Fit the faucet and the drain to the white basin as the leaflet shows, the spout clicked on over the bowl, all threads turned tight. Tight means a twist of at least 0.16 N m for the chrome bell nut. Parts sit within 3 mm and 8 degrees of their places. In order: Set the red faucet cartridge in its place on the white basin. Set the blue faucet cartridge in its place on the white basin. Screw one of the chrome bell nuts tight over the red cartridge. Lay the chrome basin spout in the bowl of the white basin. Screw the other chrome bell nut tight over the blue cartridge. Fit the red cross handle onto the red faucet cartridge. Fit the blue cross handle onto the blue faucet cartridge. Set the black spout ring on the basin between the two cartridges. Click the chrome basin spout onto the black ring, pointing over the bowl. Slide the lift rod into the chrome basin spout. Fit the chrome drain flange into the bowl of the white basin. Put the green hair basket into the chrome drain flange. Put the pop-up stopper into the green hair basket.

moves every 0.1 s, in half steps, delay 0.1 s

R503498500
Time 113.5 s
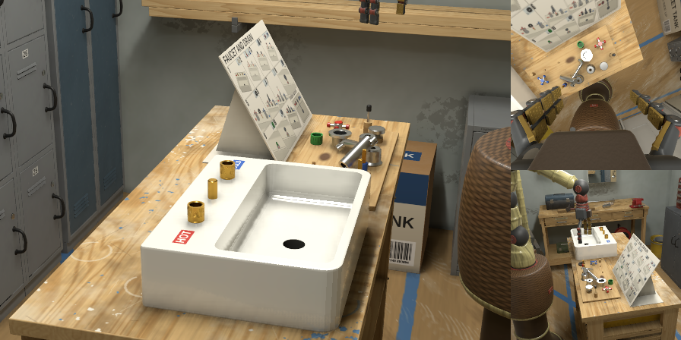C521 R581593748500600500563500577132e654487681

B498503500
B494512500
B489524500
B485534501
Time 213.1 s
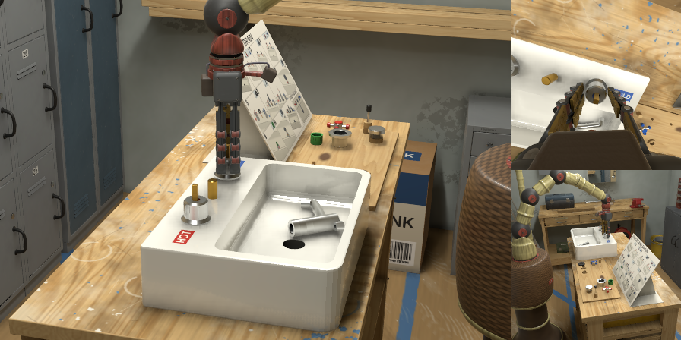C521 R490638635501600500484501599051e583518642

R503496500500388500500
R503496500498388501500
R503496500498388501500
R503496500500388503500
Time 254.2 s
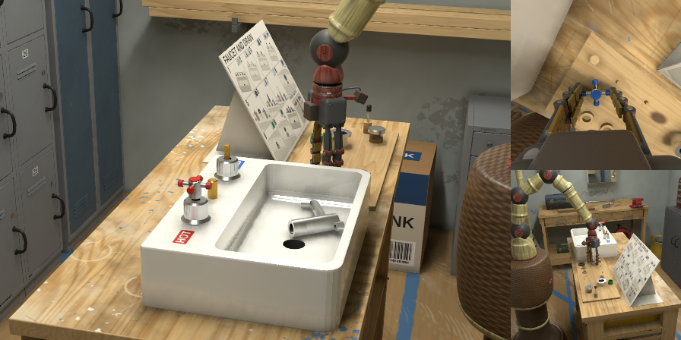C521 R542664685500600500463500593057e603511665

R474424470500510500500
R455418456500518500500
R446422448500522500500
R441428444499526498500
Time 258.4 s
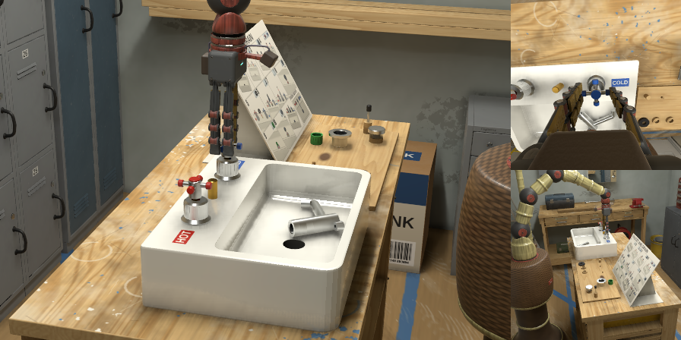C521 R490628635499600500527500596058e586514642

hold
R506494501
hold
hold
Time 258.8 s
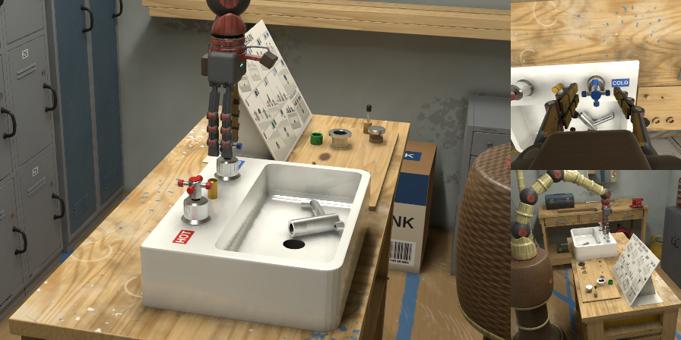C521 R490629635500600500527500596076e586514642

R503488500
R503474500
R510456503
R524448510
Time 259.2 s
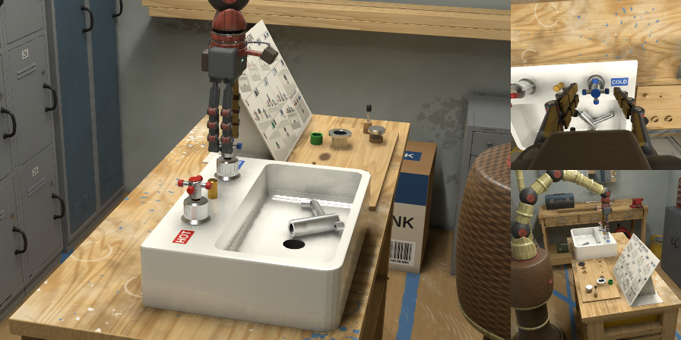C521 R490626635500600500527500596076e587513642

R545452522501494502490
R575470538500484500500
R595492548500476500500
R600508552500472500500
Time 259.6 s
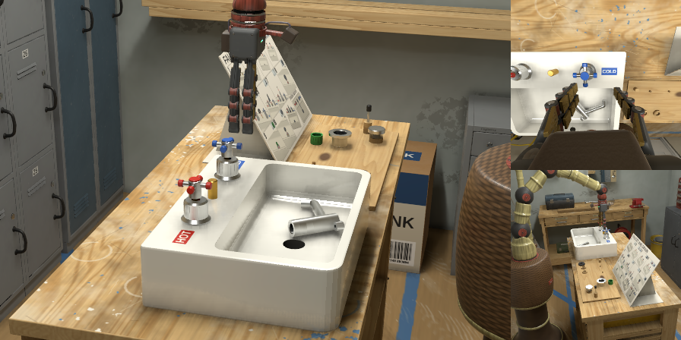C521 R501618641499600500519501598076e597506644

R600518552500470497500
R599528550502468496500
R598534549502470499500
R597538547502470499500
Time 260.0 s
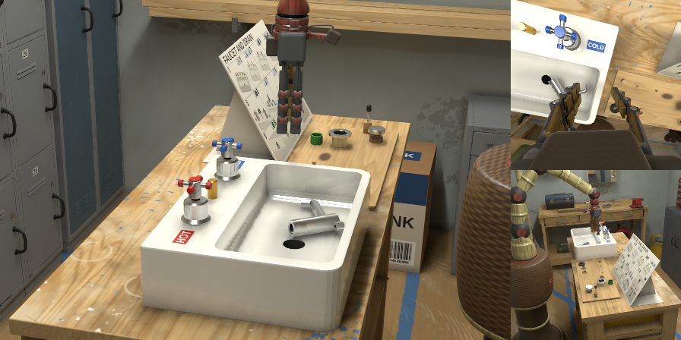C521 R522623652499600500497500600066e612500648

R595542548500470497500
R591548546500470497500
R588556546502470499500
R584562543502470499500
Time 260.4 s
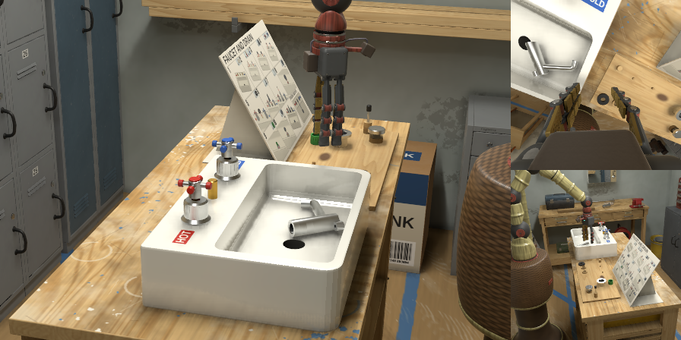C521 R541633662500600499475501597066e622498651

R578568538502470499500
R569576535502470499500
R556578527502474499500
R538572520502482499500
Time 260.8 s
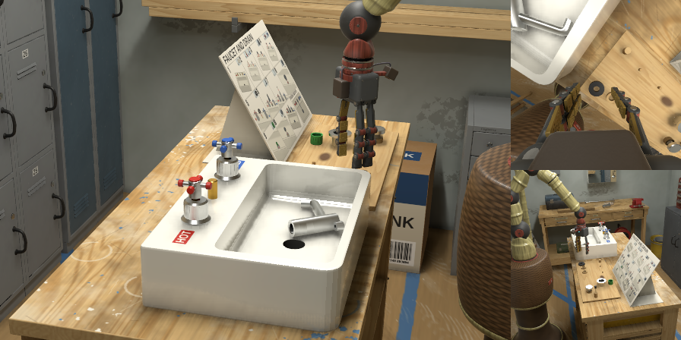C521 R556649670500600499454500589066e623499654

R522560511502490499500
R511540505
R506522501
R504506499
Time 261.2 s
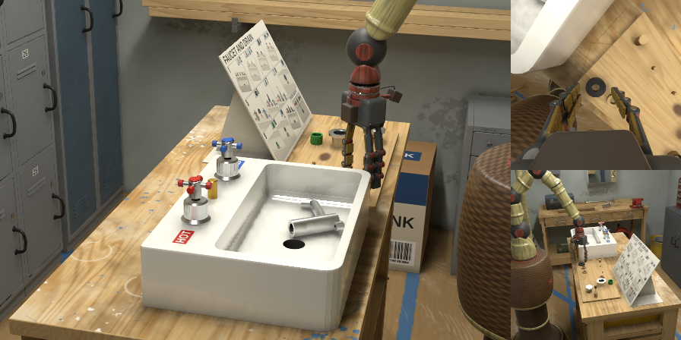C521 R560661672501600500448501586066e617504657

hold
R503496500
hold
hold
R501510502
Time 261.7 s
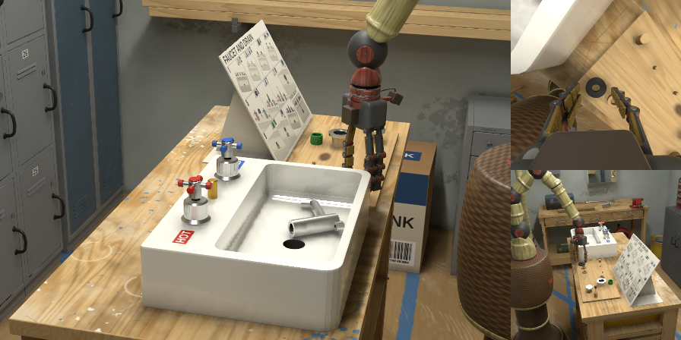C521 R561662672501600500449500586066e616505657

R501522502
R504526502
R503520500
R503508500
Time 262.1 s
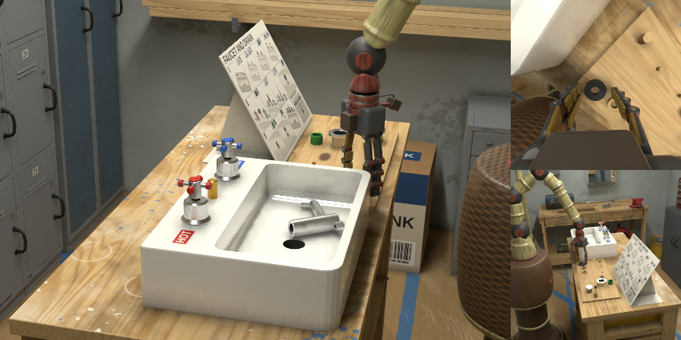C521 R560666672501600500449500586066e613507658

hold
hold
R504496499498500501479
R503498500
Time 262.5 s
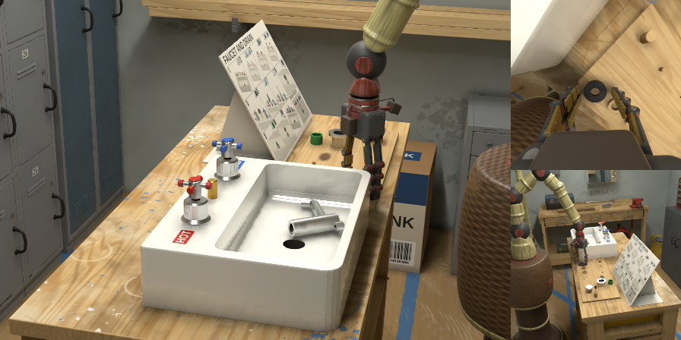C521 R560667672501600500449500586066e612508658

hold
hold
hold
hold
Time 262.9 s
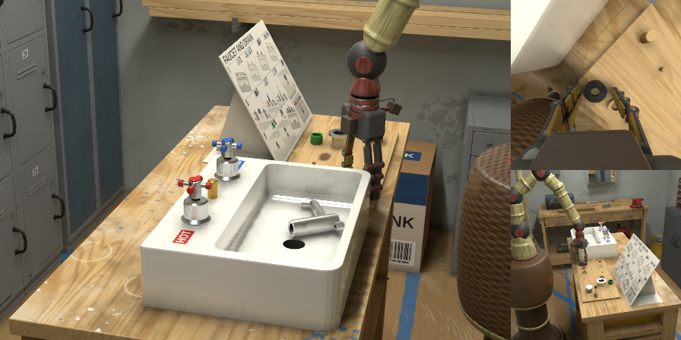C521 R560668672500600499449501586062e612508659

hold
hold
hold
R503496500501500502496
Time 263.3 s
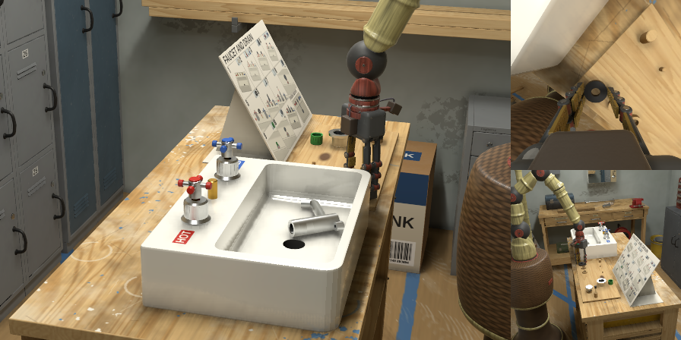C521 R560668672500600499449501586048e612508659

hold
hold
hold
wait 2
R502482499
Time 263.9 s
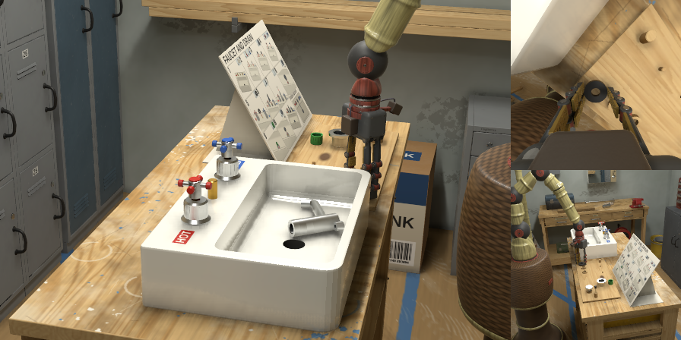C521 R560667672500600500449500586048e612507658

R502462499
R495434493
R486416488500502500500
R474406477499506498500
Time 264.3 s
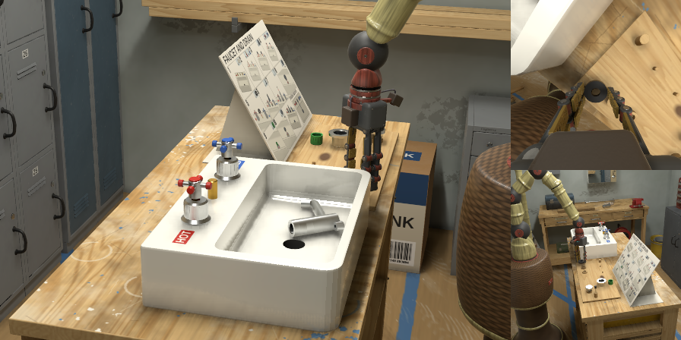C521 R560660671499600500449500586048e617504657

R463408468499508498500
R448414458499508498500
R439422452500508500500
R433432447500508500500
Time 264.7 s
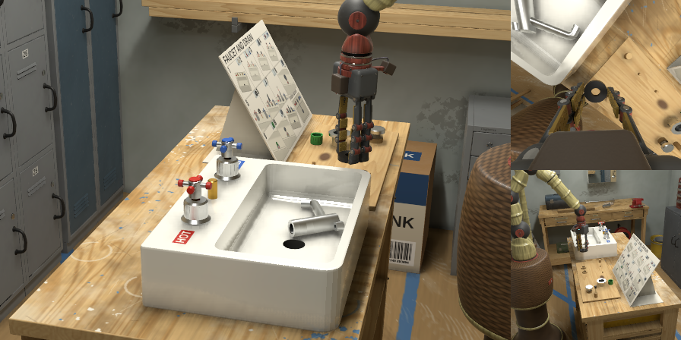C521 R552642665500600500453500588048e625498652

R431440443498508501500
R429448440498508501500
R426452440498508501500
R424458436498508501500
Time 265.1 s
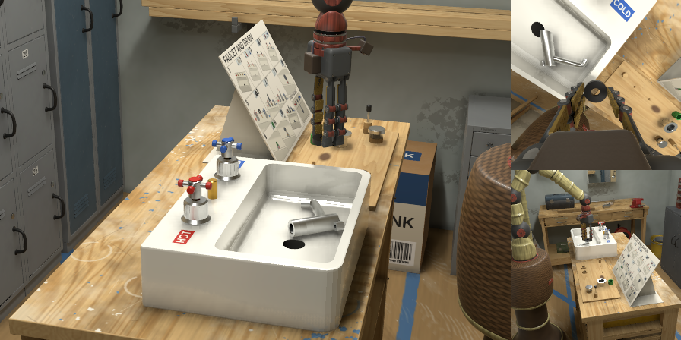C521 R537629653500600501458499591048e621497648

R421464436498508501500
R421470436498508501500
R421474436498508501500
R420480434498506504500
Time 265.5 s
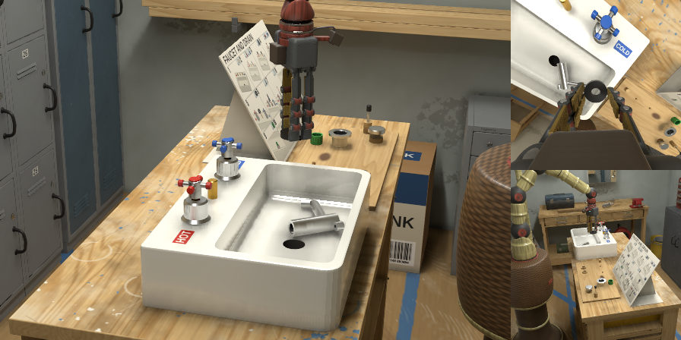C521 R520622639501600501464500593048e611500644

R421486433498506504500
R421492433500508503500
R420500434500508503500
R421512436498508501500
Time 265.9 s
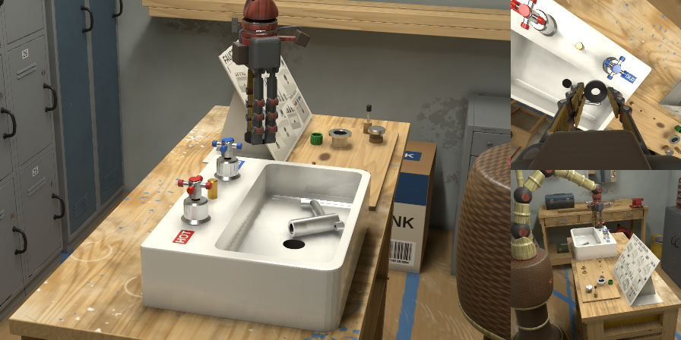C521 R502620625500600500469500595048e597506639

R428522443498506501500
R443532454500504503500
R463536468
R483530483498502504500
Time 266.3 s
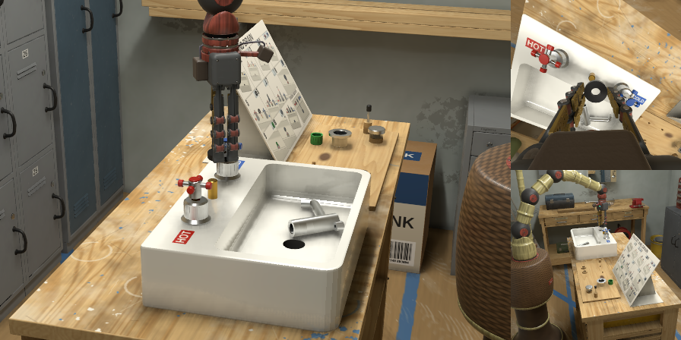C521 R486625613501600501473500596048e583517632

R497522495
R503510500
hold
hold
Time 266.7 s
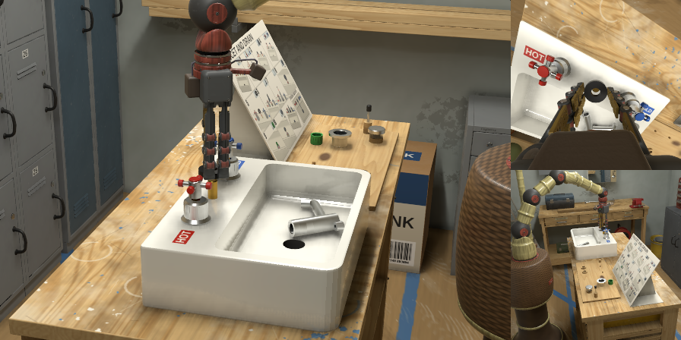C521 R484630610499600500474500597048e580520631

hold
R503498500
R504502502
R504508502
R504510502500500497500
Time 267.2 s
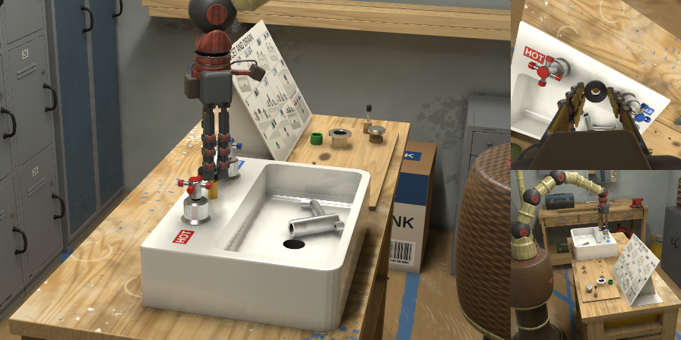C521 R483631610499600500474500597048e580520631

R503508500
R503508500
R504508499
R506508501
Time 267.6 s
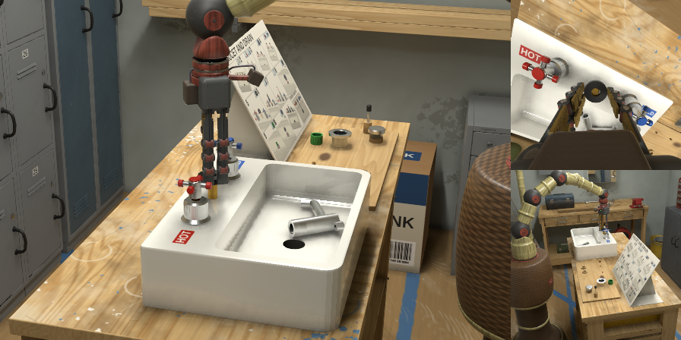C521 R483634610501600500474500597048e578522631

R504510502
R503510500
R503508500
R503506500
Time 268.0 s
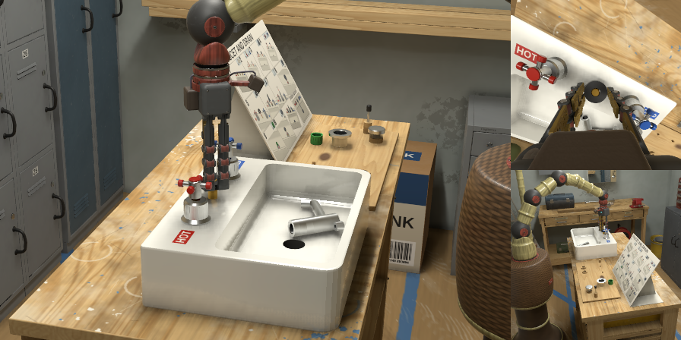C521 R484636610501600500474500597048e578523630

R503508500
R503508500
R503508500
R503506500
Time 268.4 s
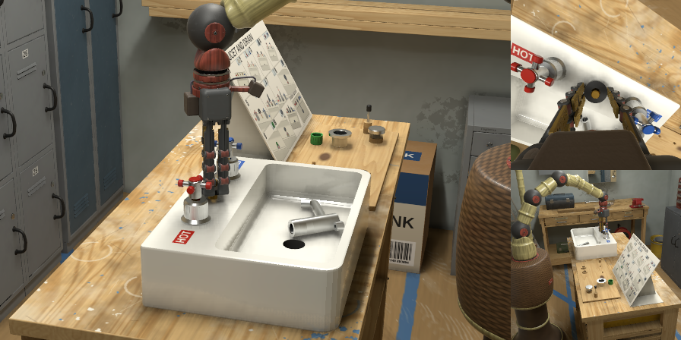C521 R484639610501600500474500597048e577524630

R503508500
R503508500
R503508500
R503504500
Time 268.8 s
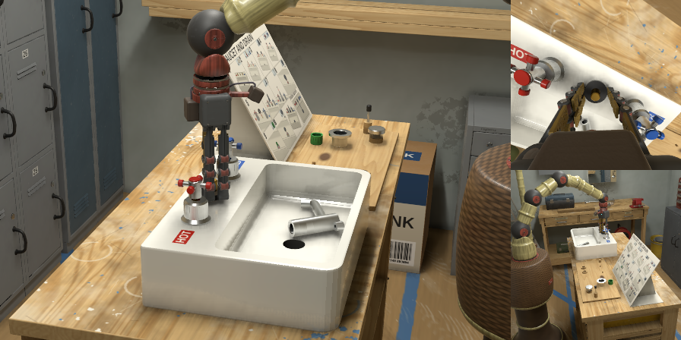C521 R484641610501600500474500597048e576525630

hold
hold
R503498500500500500518
hold
hold
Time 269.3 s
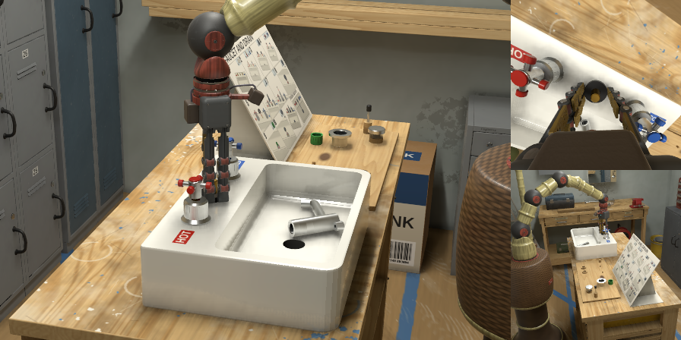C521 R484642610501600500474501597048e576525630

hold
hold
hold
hold
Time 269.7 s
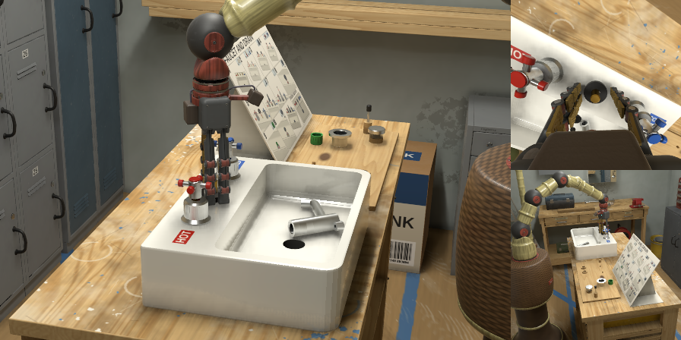C521 R483642610501600500474500597066e576525630

hold
R503492500
R503478500
R503456500
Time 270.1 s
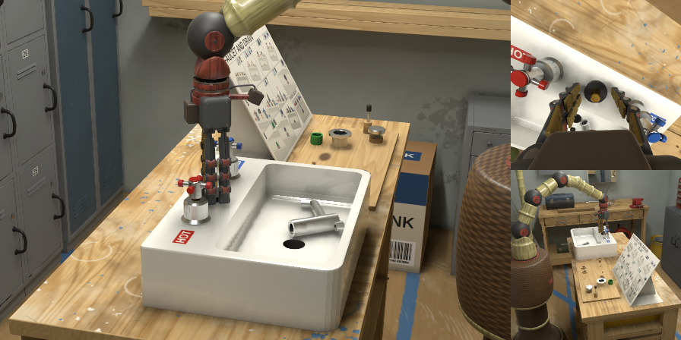C521 R484642610501600500474500597066e576525630

R506428501500498500500
R512414504500494500468
R522422507498482501500
R531444510498472501500
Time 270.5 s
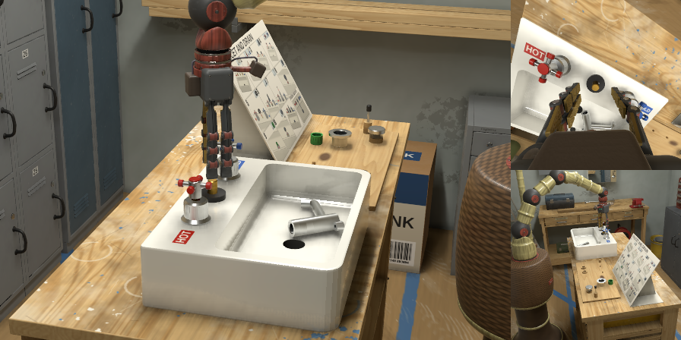C521 R485628611500600500471500596066e580520631

R539464514500468500500
R546480517500466500500
R551492520500464500500
R554500521500464500500
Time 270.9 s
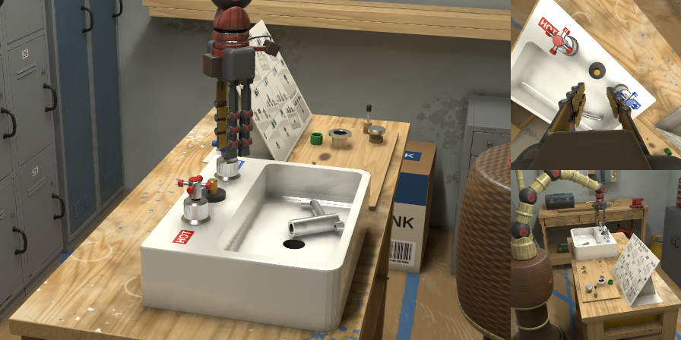C521 R493621614500600499449501586042e588512634

R555508520499464498500
R554514518497462500500
R553518519498462501500
R550520519498464501500
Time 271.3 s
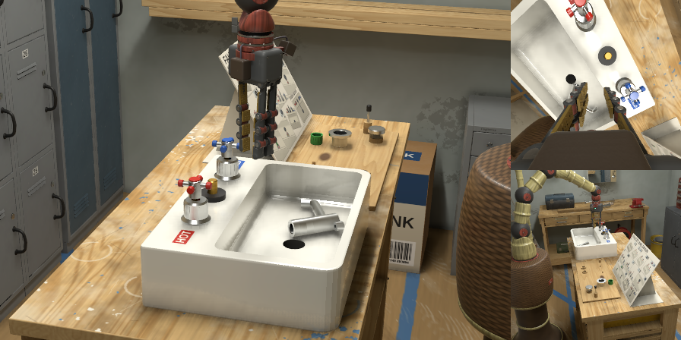C521 R504624618500600497427502568034e596508636

R550522519500464500500
R549524517500462500500
R546526517500462500500
R546528517497462500500
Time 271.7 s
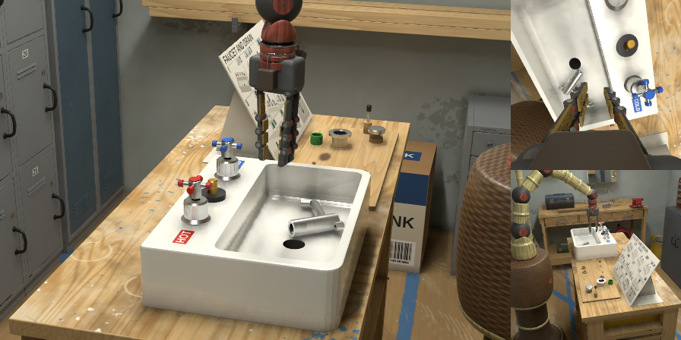C521 R513630622500600497411501546034e602505638

R546528517497464500500
R546530517500464500500
R545532515500462500500
R545534515498462501500
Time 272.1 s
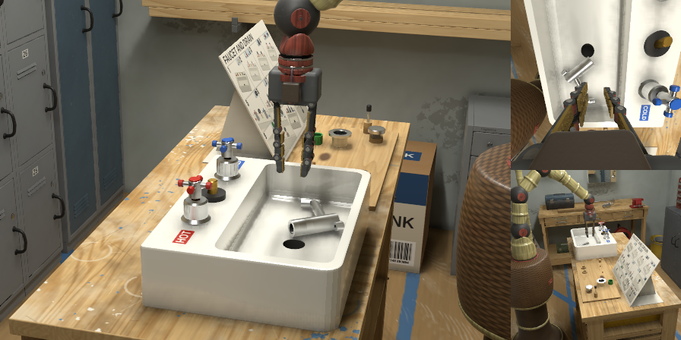C521 R523637625501600496402502520034e605504640

R540532516498464501500
R539534514498466501500
R536538514500472500500
R535540512500480500500
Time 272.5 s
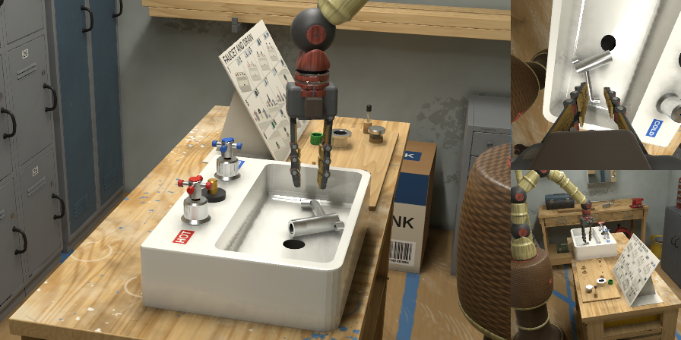C521 R530645628501600495400501494034e607504641

R525532507
R515520504
R507508503
hold
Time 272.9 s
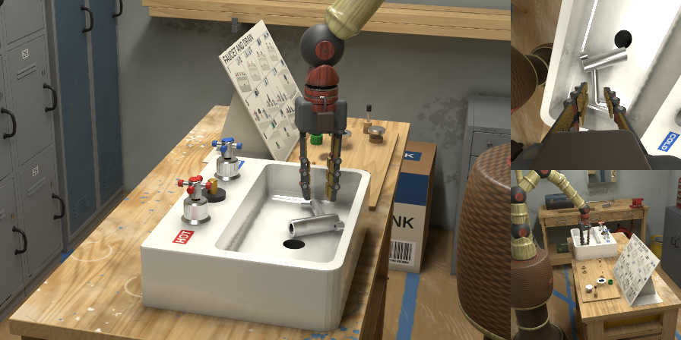C521 R535652630502600495401501488034e606506641

hold
hold
R507500495503500508500
R509508491504500517500
R510520490505500518500
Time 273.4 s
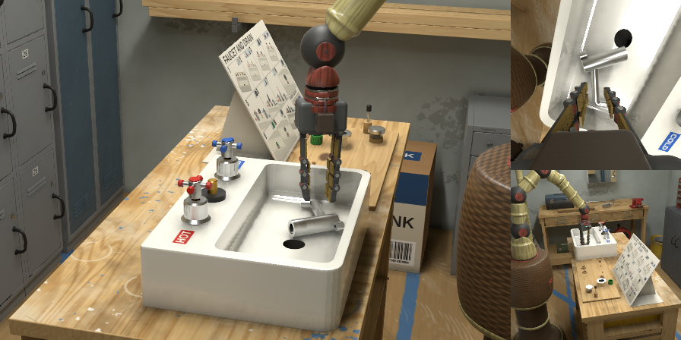C521 R535652630500600496401499488034e607506641

R506528491503502515500
R501528494503502508500
R499522498
R500510500
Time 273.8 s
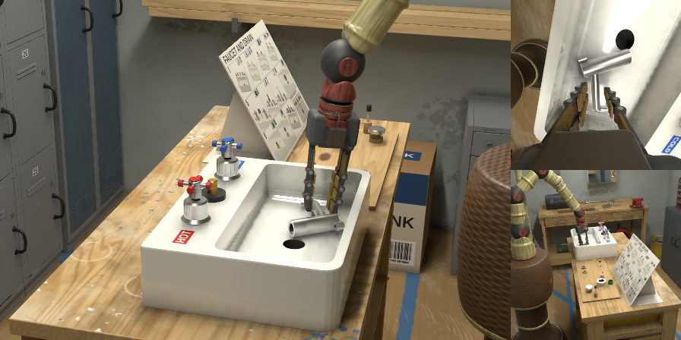C521 R536658628490599499401490489034e608507639

hold
R504496502
R506496501500500503466
hold
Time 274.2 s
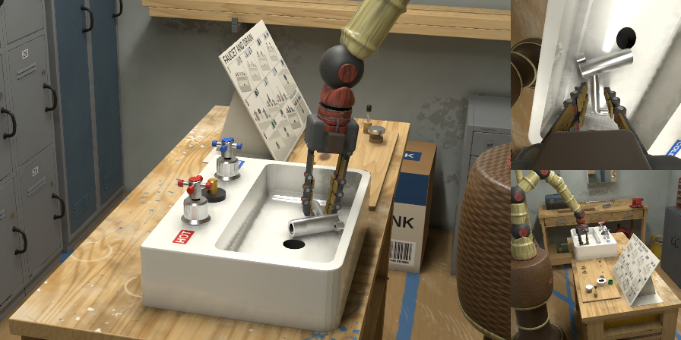C521 R535659628490599499401490489034e607508639

R502496499500500500500
hold
hold
hold
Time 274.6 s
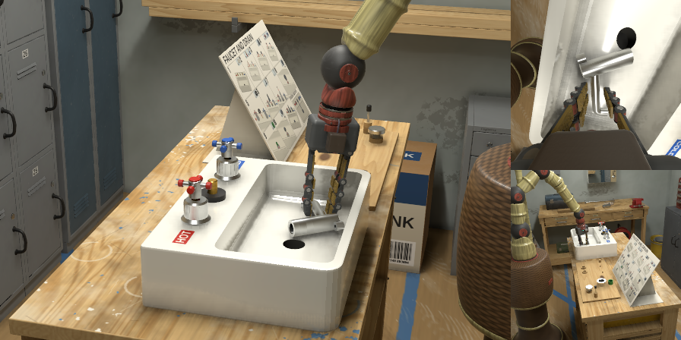C521 R535659628489599499401489489032e607508639

hold
hold
hold
hold
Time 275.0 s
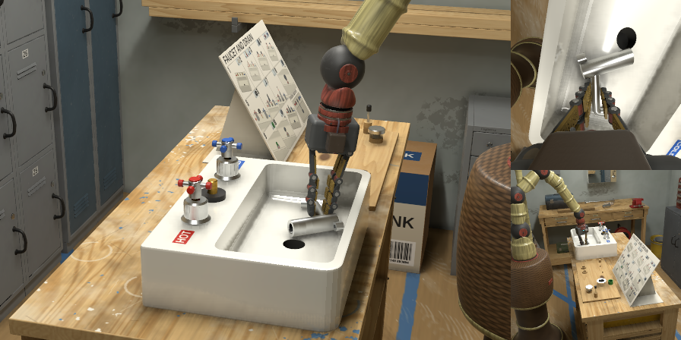C521 R535659628490599499401489489019e607508639

hold
hold
hold
hold
R503478500
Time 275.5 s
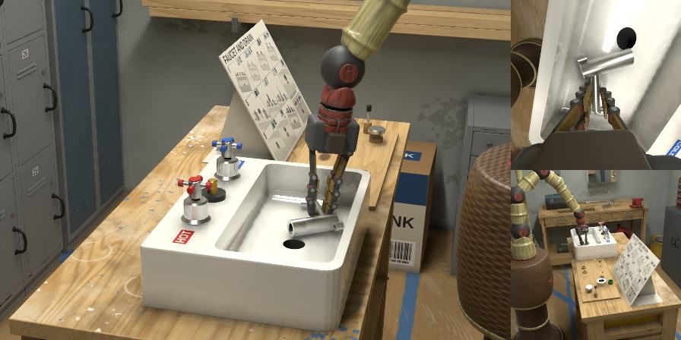C521 R535659628489599499401489489018e607508639

R501460502
R496436498496504498500
R495424496493508493500
R490434492486516488500
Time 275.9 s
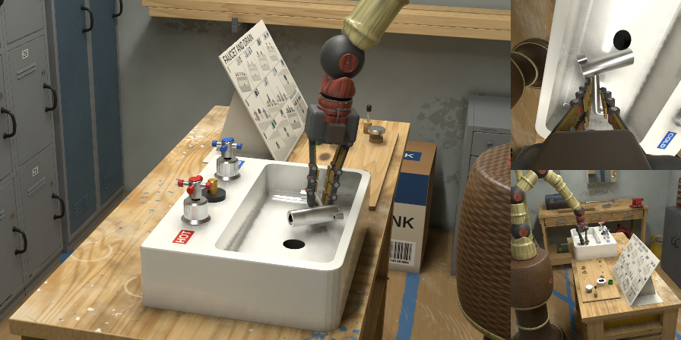C521 R535653628490599499401490490018e611505640

R488456494482522481500
R487470495479526478500
R487474495479528478500
R490472492478526479500
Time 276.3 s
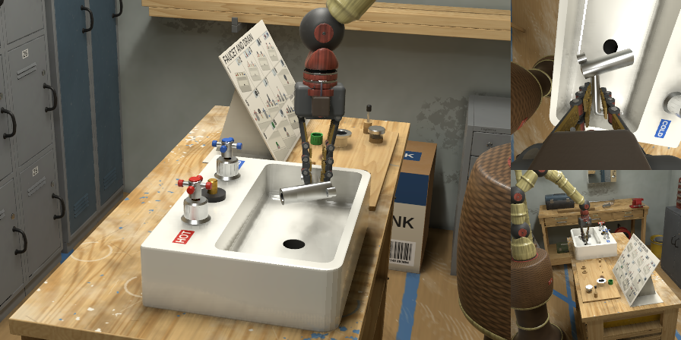C521 R532643626502599488400502504018e609503642

R491472491479526481500
R490472492479526481500
R488476494479526478500
R485476493479526478500
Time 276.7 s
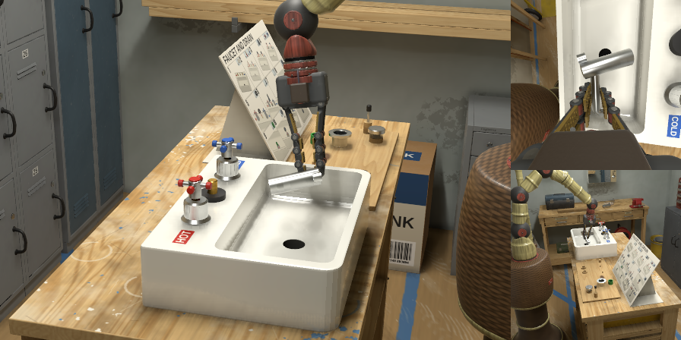C521 R529638625513595472404520522018e603506646

R484476492481526479500
R487476492479526481500
R487474492479526481500
R485474493478526479500
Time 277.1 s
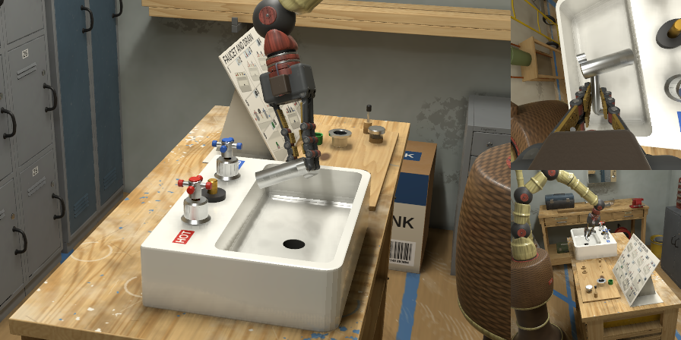C521 R526634623521587456415539535018e595509650

R484476492479526478500
R484478492481526479500
R484476492481526479500
R485474493479526481500
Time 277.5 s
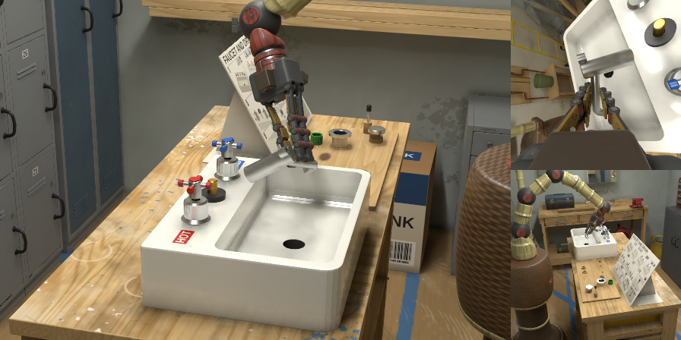C521 R522630621525576440430557544018e589513654

R485476493479526481500
R484478492479526481500
R483478490478526479500
R481478491479526478500
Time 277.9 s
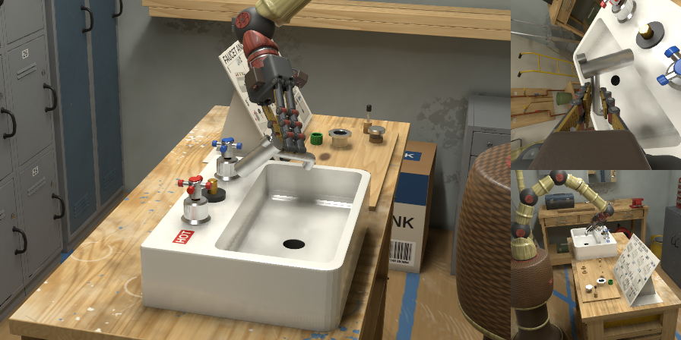C521 R518626619522562425449573546018e585517658

R483478493481526479500
R483478493479526481500
R484478492479526481500
R483478493481526479500
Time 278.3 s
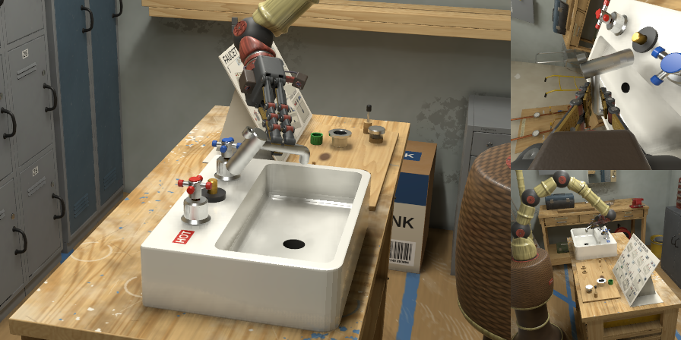C521 R513622617515547413471586542018e582520662

R483478493481526479500
R481480491478526479500
R481480491478526479500
R481480491481526479500
